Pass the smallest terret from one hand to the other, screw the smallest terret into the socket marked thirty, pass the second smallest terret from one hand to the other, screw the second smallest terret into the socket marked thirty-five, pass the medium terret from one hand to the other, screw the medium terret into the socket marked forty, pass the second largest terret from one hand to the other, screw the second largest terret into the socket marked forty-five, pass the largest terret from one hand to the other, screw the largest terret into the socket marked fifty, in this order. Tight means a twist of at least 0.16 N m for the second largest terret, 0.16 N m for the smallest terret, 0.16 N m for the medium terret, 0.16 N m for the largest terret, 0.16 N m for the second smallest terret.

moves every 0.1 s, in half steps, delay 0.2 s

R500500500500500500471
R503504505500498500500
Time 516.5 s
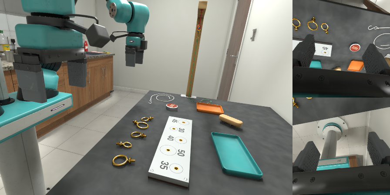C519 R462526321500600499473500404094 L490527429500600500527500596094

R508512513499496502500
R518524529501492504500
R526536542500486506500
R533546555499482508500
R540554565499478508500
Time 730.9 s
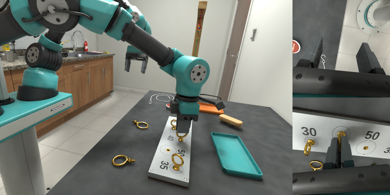C519 R536568366501600500503500400005 L490536436490592463404500527068

hold
hold
R500498500499504502517
hold
hold
hold
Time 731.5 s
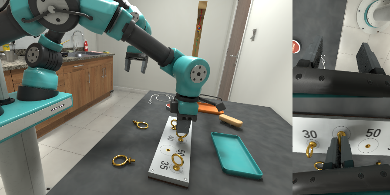C519 R536568366501600500496500400005 L490536436490592463404500527068

R500502500
hold
hold
hold
R500490500
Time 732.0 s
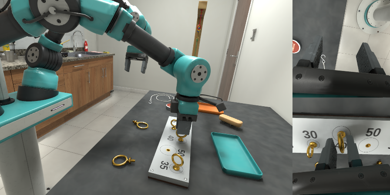C519 R536568366500600500494500400022 L490536436490592463404500527068

R500480500500498500500
R497468497500490500500
R490464493500476500540
R479470487501452498540
R468480481499430497540
R464490476499416496500
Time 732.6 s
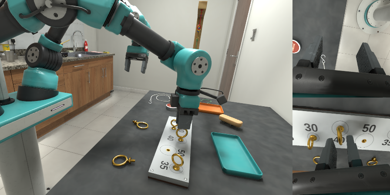C519 R535562365500600500503500400025 L490536436490592463404500527068

R459494472499406496500
R457496470497402497500
R459496472495400496500
R456496473495400496500
R458496474495402496500
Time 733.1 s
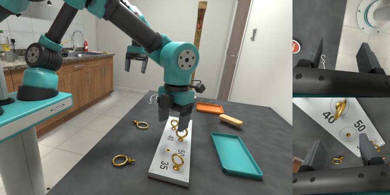C519 R525559358503600500574497433065 L490536436490592463404500527068

R457496471495400496500
R457498470494402498500
R459496472492404498500
R458496474492402498500
R457496471490400497500
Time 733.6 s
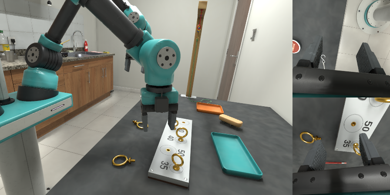C519 R513558351507600499597493522065 L490536436490592463404500527068

R459500472490404497500
R462502475492410498500
R466508476492418498500
R473522481492438498500
R482534490496462499500
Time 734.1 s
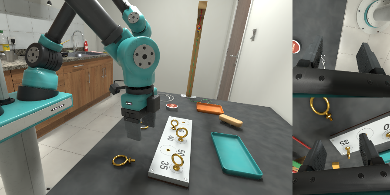C519 R502558343511599499542496591065 L490536436490592463404500527068

R492536498498482499500
R499526497
R501514498
R500504500
hold
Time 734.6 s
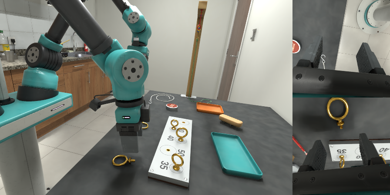C519 R498565340512599499509500600065 L490536436490592463404500527068

hold
R500506500500500500465
R500512500
R502520501
R504528501
R504534501
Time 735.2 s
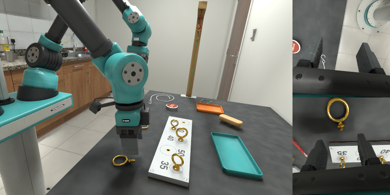C519 R498567340512599499510500600054 L490536436490592463404500527068

R502536501
R502536501
R502532501
R502526501
R502520501499500502500
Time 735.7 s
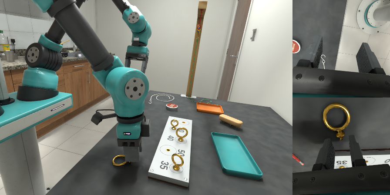C519 R498576341512599499510500600030 L490536436490592463404500527068

R502514501
R502508501
hold
hold
R500500500500500500470
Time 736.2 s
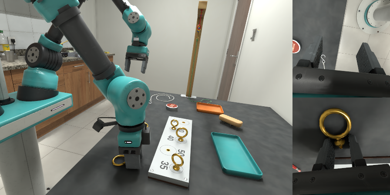C519 R499581341511599499510500600030 L490536436490592463404500527068

hold
hold
hold
hold
hold
